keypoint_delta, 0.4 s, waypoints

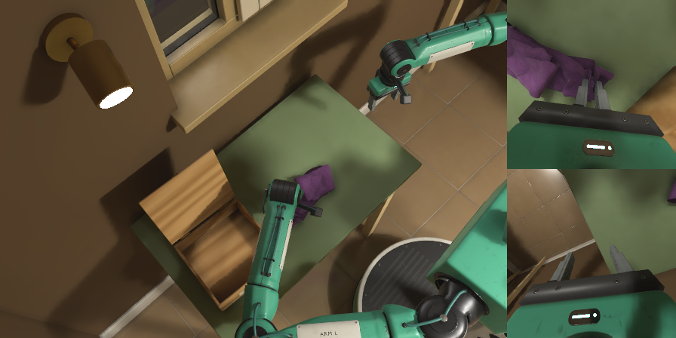R 302 1287 776, -1 100 -1, -89 -1 -45, 70. L 13 1405 470, 7 99 8, -55 11 -83, 14. Camera 1422, -6 91 40, 100 7 0

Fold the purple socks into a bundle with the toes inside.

R500500500 L504502506510499516495501493
